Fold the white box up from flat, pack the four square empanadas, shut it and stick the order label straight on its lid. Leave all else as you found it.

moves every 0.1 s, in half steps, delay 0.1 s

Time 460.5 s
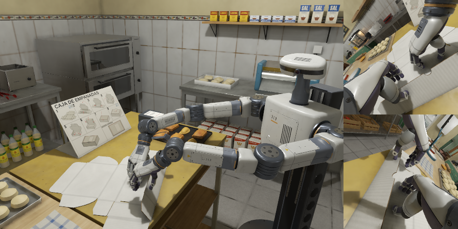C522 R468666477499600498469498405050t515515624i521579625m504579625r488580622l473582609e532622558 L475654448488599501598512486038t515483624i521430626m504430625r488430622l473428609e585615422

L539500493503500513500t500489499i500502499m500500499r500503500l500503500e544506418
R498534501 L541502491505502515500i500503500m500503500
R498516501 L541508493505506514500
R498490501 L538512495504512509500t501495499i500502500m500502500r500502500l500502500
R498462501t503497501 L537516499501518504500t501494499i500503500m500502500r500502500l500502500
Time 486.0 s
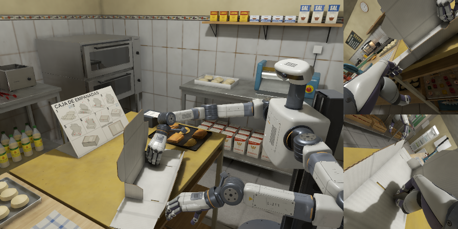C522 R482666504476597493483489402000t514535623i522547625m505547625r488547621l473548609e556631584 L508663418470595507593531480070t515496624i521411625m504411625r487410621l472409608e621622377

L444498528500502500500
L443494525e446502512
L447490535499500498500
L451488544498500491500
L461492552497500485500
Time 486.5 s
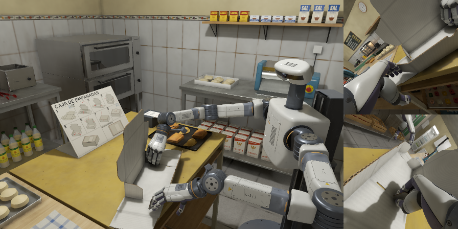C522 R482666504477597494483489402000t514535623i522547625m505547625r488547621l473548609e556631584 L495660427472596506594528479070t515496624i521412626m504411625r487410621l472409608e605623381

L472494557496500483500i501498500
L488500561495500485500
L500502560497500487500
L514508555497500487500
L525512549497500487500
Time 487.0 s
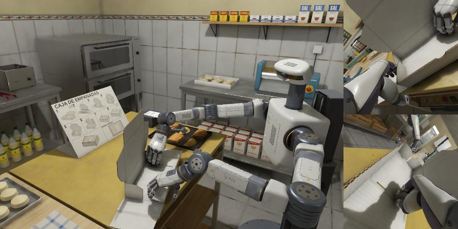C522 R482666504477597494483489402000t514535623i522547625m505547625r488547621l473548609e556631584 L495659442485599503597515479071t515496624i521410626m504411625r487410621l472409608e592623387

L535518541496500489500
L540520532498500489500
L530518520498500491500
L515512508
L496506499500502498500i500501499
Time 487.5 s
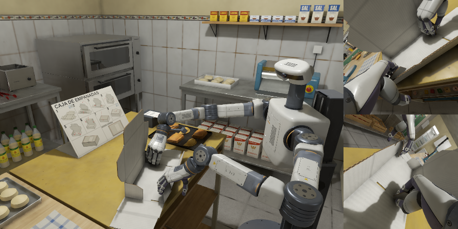C522 R482666504477597493483489402000t514535623i522547625m505547625r488547621l473548609e556631584 L504663450492600501597508479071t515496624i521410626m504411625r487410621l472409608e592623387

L480500489501502502500
L466492480502500507500i500502500
L456488471502500509500e495492503
L456490461502500509500
L464494452504500511500
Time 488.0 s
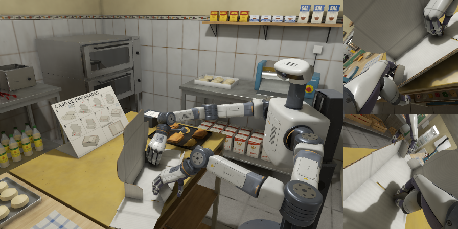C522 R482666504477597493483489402000t514535623i522547625m505547625r488547621l473548609e556631584 L495660443486599503597514479070t515496624i521411625m504411625r487410621l472409608e592622387

L477498443504500511500i499500500
L485502441503500513500i500499500
L491504461
hold
hold
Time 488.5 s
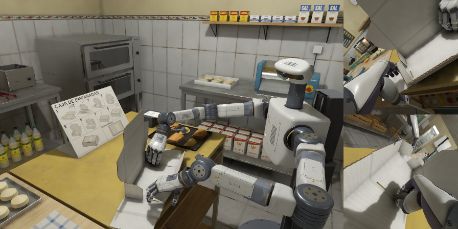C522 R482666504477597493483489402000t514535623i522547625m505547625r488547621l473548609e556631584 L493659433479598505595522479070t515496624i521411625m504411625r487410621l472409608e597623384

hold
hold
hold
L487496460521492513500t500512500i500489500m500488500r500488500l500490496
L480488419545484527500t501514499i500488500m500485500l500488495
L480488394556482534500
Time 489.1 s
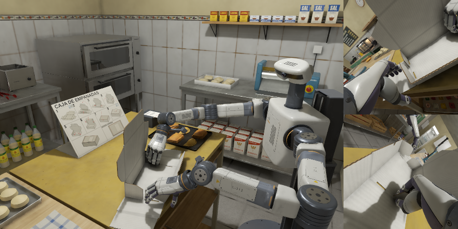C522 R482666504477597493483489402000t514535623i522547625m505547625r488547621l473548609e556631584 L491658426469593518594533488089t515506625i521401626m504401626r487401622l472401605e604624382

L479490398554482533500t500505499i500497500r500494500
L482494420543484527500i500497500
L485498441532488520500
L487504450527490517500
L489506452527490515500
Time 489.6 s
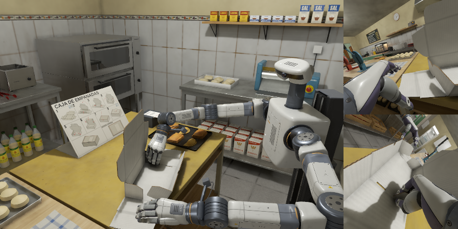C522 R482666504477597493483489402000t514535623i522547625m505547625r488547621l473548609e556631584 L486654407445571544583554516096t515511624i521398625m504396625r487395622l472397603e613627379

L486518456523492514500
L481538458518494510500
L479560466511496507500e491590522
L479570476505498503500e485592529
L470562489e474572531
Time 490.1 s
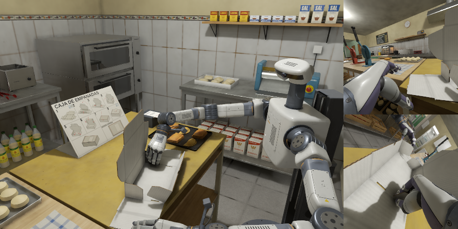C522 R482666504476597493483489402000t514535623i522547625m505547625r488547621l473548609e556631584 L483664398438560550577557527096t515510624i521398625m504396625r487395622l472397603e612647383

L454532503e458538529
L445512514e449514525
L447502516
L460494511
L480486506
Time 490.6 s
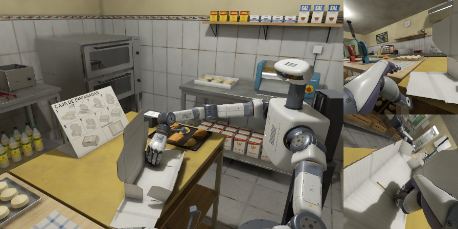C522 R482666504477597493483489402000t514535623i522547625m505547625r488547621l473548609e556631584 L472667400438560550577558527096t515511623i521398625m504396625r487395622l472397603e601652389

L491468502
L493448504
L491436510499500498500t501499500
L491430519493500494500
L492438525486500490500
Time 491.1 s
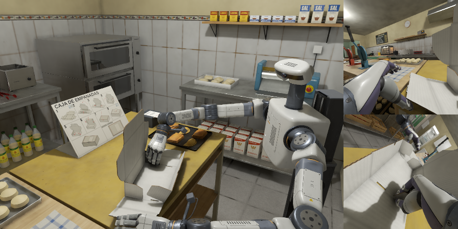C522 R482666504477597493483489402000t515535623i522547625m505547625r488546621l473548609e556631584 L470651403439563548578557525096t514511623i521398625m504396625r487395622l472397603e600640386

L493452529479498485500t502499501
L493462531474498479500
L491464537469496474500e474444506
L488468542461492466500
L485470546456488461500
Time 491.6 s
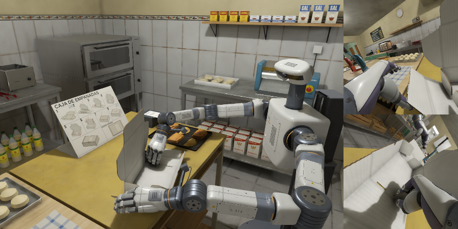C522 R482666504477597493483489402000t515535623i522547625m505547625r488546621l473548609e556631584 L470642411453583529588545514096t515510624i521398625m504396625r487395622l472397603e594623386

L483474547455484456500
L487482538462486462500
L491494520478492478500
L495502505
L496508499
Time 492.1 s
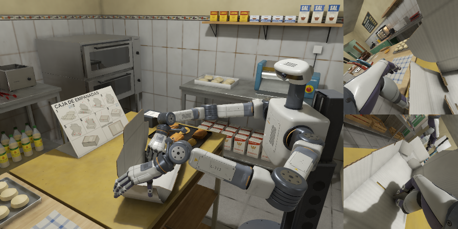C522 R482666504477597493483489402000t515535623i522547625m505547625r488546621l473548609e556631584 L469638417473596501596526514096t515510624i521398625m504396625r487395622l472397603e582616394

Lt502500500
hold
hold
L508516508506510499500t501500499
L523526516510520500500
L531532518512524503500
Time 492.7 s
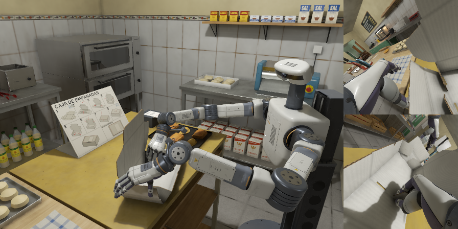C522 R482666504477597493483489402000t515535623i522547625m505547625r488547621l473548609e556631584 L471640419474596505596526510096t516509624i521398625m504396625r487395622l472397603e585618392

L528530519512526503500t502501500
L528532519512526503500t502500500
L526532519512524503500t501497501
L530530520511518505500t498500501
L532526520511512507500
